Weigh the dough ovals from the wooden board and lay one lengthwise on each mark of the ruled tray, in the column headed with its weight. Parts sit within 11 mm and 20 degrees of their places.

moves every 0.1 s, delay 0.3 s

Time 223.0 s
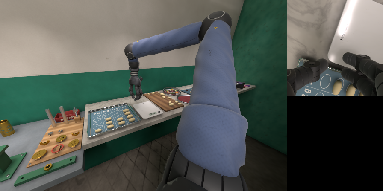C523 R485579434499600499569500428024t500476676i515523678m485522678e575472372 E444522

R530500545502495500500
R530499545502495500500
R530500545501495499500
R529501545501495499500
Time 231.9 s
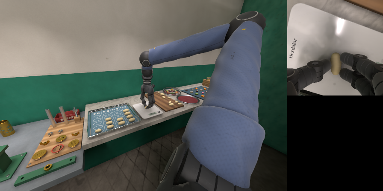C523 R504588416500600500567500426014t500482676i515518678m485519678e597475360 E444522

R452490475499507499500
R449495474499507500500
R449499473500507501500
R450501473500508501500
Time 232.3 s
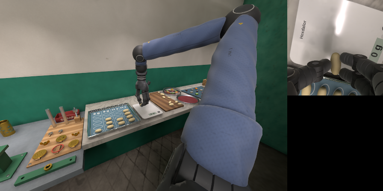C523 R490582410501600500561499421014t500482676i515517678m485518677e587470363 E444522

R450504473500508501500
R451508474500507502500
R458516478499506502500
R468521483499506501500
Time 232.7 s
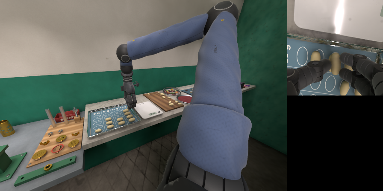C523 R469583399502600501552500414013t500482676i515517678m485518677e570465368 E444522

R482521491
R494517496
R501509499
R501502499
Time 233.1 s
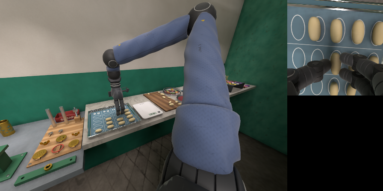C523 R455592392502600500545499411013t500482676i515517678m485518677e557466374 E444522

R500498498500500501500
hold
Rt500502499m500499500
R500499499t500501500i500499500
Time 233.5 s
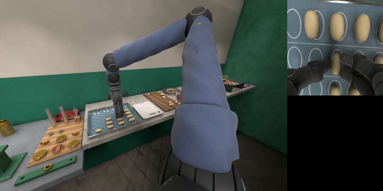C523 R455594392500600500545499411013t500482676i515517678m485518677e557467375 E444522

Rt500499500i500501500m500501500
Rt500498500i500502500m500502500
Rt500498500i500502500
hold
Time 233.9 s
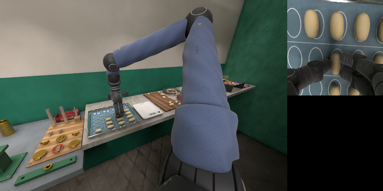C523 R454594392500600500545500411014t500481677i515517678m485519678e557468376 E444522

Rt500498500i500502500m500499500
Rm500500501
Rm500500501
Rm500501500
hold
R500497499t500497500i500503500m500503500
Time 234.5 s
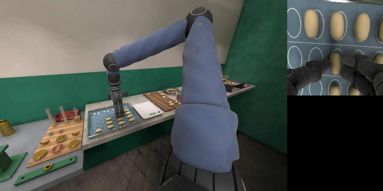C523 R454594392500600500545500411020t500478677i515520678m485520678e557468376 E444522

R501488499500501500500m500503500
R504479502500502500500
R515475514501505500500
R527477527501508500500
R535482534500509500500
R538488536500510500500
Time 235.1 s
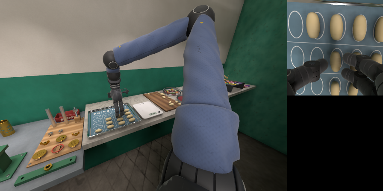C523 R456588393500600500543500410025t500475677i515523678m485523678e562466373 E444522

R538491537500510499500
R538493538501510499500
R538494538501510499500
R539495538501510499500e515505496
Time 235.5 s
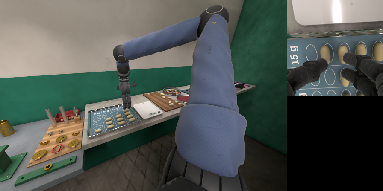C523 R471582408499600499530500405026t500475677i515523678m485523678e574469370 E444522

R539496537501510499500e510501495
R539496537501510499500e502490489
R539497538501510499500e500490491
R539496538502510499500
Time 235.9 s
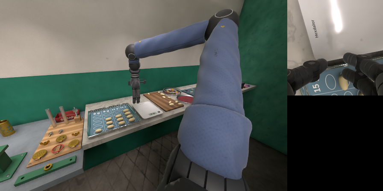C523 R487580424499600499516499401026t500475677i515523678m485523678e582471368 E444522

R539498538501510499500
R539499538501510499500
R538500538501510499500
R538500538501510499500
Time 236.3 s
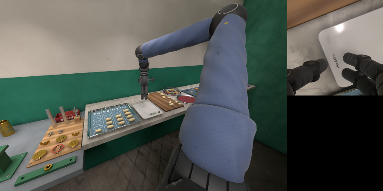C523 R504579441499600499501499400026t500475677i515523678m485523678e584470365 E444522

R539500538501510499500
R539501538501510499500
R538501538502510499500
R538502538502510499500
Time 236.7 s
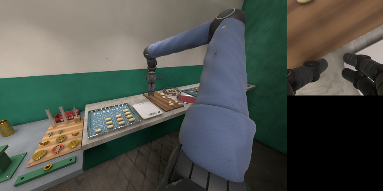C523 R520580458500600499486499401026t500475677i515523678m485523678e584473368 E444522

R539504537501510499500
R537506536501510499500
R530508529501508499500
R521508520501506499500
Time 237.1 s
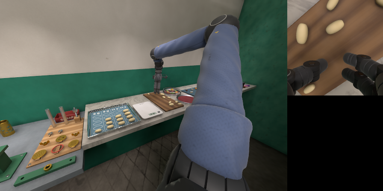C523 R537581474500600500472499404026t500475677i515523678m485523678e581477373 E444522

R511504510
R504500502
hold
hold
